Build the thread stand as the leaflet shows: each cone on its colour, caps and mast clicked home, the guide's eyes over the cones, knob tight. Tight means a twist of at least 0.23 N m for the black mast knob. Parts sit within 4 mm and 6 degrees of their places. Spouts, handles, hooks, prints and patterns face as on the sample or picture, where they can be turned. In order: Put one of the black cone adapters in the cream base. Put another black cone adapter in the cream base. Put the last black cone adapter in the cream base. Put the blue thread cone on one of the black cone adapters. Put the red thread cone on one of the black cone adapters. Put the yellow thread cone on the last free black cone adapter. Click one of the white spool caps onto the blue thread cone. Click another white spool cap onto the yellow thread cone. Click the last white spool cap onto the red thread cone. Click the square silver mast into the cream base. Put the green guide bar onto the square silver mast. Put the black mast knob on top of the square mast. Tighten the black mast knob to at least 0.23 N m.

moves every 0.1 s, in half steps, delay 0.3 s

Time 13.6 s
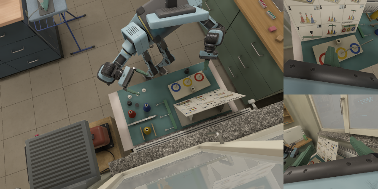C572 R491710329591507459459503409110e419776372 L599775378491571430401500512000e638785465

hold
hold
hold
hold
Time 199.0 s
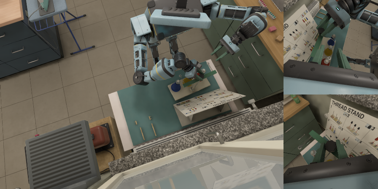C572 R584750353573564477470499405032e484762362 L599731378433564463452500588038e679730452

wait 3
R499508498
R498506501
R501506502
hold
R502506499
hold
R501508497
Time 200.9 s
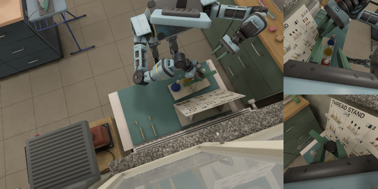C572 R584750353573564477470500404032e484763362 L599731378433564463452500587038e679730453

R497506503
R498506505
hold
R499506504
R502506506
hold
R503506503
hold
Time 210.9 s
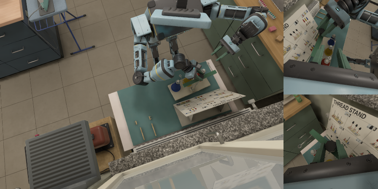C572 R584750354574564479473500404032e483763362 L600731378433564463452500587038e679730453

R503506501501500504500
R504504499
R505506496501502502500
R505506496
R505508496
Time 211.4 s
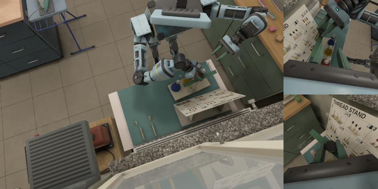C572 R584750354573564479473499404032e484763362 L599731378433564463452500588038e679730452

R503508497501500502500
hold
R504510499
hold
R504510501
R505508502
hold
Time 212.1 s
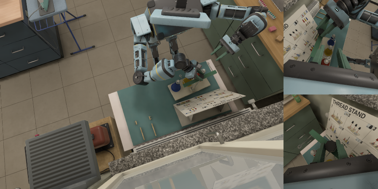C572 R584750354573565478472499404032e484763362 L599731378433564463452500588038e679730452

R506510506501498502500
R507508508
R508508510
R510508511
R513508512
R512508515
R510508511501498502500
R507508508501500502500
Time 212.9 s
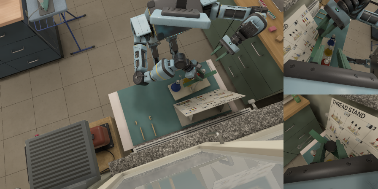C572 R584750354573565478471499404032e484763362 L599731378433564463452500588038e679730452

R504508505501502502500
R503508501501502502500
R500510500501502502500
R499510498501502502500
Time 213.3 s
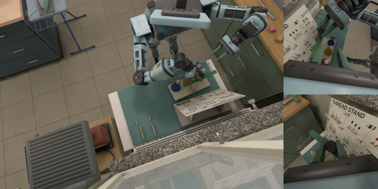C572 R584750354573565477470499405032e484762362 L599731378433564463452500588038e679730453

R499508496
R499510496501502504500
hold
R499508496
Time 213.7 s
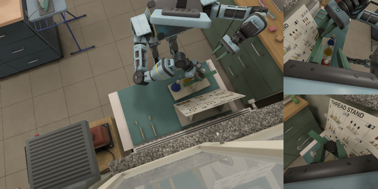C572 R584750353573564476469500405032e484763362 L599731378433564463452500587038e679730453

R499508496501500502500
R501510497
R503510497
hold
R505508496
R507508495
R509510495
R511510494
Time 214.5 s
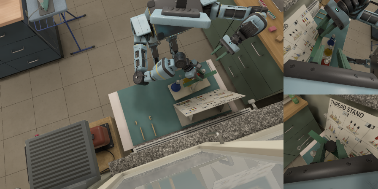C572 R584750353572565476468500405032e484762362 L599731378433564463452500588038e679730452

R513510493
hold
R509510495501500502500
R506512498
R502512499501498502500
R499512503
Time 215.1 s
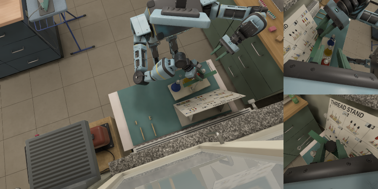C572 R584750353572565476468500405032e484762362 L599731379433564463452500588038e679730452

R499512503
R499512503
hold
hold
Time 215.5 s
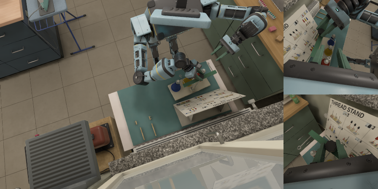C572 R584750354573564476469499405032e484763362 L599731378433564463452500587038e679730453

hold
R499514503501498504500
R499516503
R499522503501498504500
R499526503
R500500500500500500500
R498500501501500502500
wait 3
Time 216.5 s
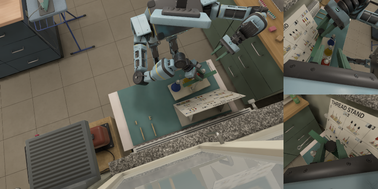C572 R584750353573564476470499405032e484763362 L599731378433564463452500588038e679730453

hold
R498502501501498504516
R499502503
R499500503
hold
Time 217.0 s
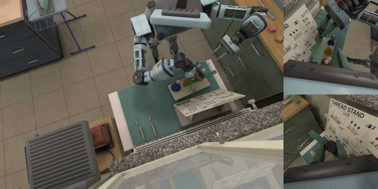C572 R584750353573564477470500405033e484763362 L599731378433564463452500588038e679730452

R500500500501500502500
R500500500503500509500
R500502500506500523500
R499502498509500531500
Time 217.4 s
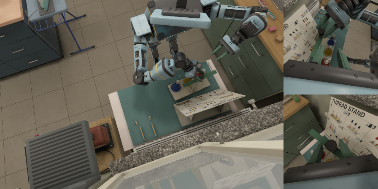C572 R583750354572565477470500404048e484762362 L599731378433564463452500588038e679730452

R498502501511502532500
R498502501511502532500
R498502501509500533500e534448501
R496502501509500533500e529438503
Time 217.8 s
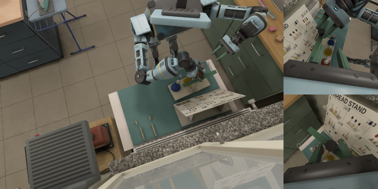C572 R583751354560578481471499404048e491753361 L599731378433564463452500588038e679730452

R496500501509500533500e527434505
R496500501509500533500e529436509
R498500501511500532500e532442512
R497498499511502532500e538442516 Le501500502
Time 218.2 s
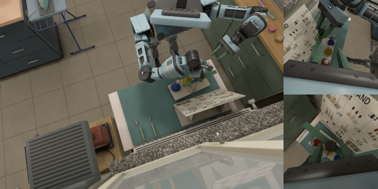C572 R583751354541590487471500404048e496744361 L599731378433564463452500588038e679730452

R496500501509502533500e541446520
R496494501509500531500e538450523
R496496501509500526500e538456523
R496498501507500519500
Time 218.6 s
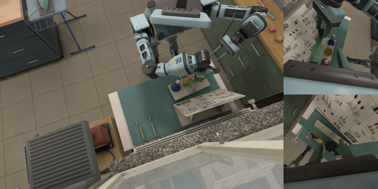C572 R582751354518598495471500404048e503731364 L599731378433564463452500588038e679730453

hold
R500500500
hold
hold
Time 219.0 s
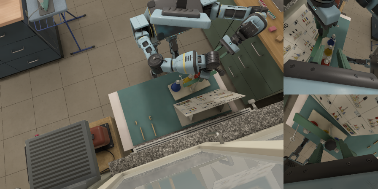C572 R581750355499600501470500404048e511722368 L599731378433564463452500588038e679730453

hold
R501504497500502500494e498494501
R503508497500496500500e499486503
R501506497500458500500e492468507
R500504500501418502500e488456513
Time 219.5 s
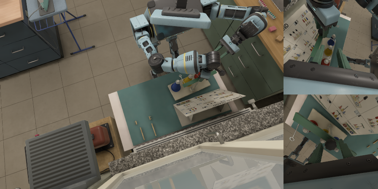C572 R581750355498600501471500404048e511722368 L599731378433564463452500588038e679730453

R498500501503400501500e491464512
R500498500503396501500
R500500500503394501500
R502500499503394501500e499508498
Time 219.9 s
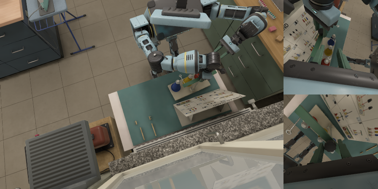C572 R582752354498600500500500400042e510716370 L599731378433564463452500587038e679730453

R500500500503396501500e499492503
R501500502503396501500
R500500500503394501500
R500500500503394501500e497506499
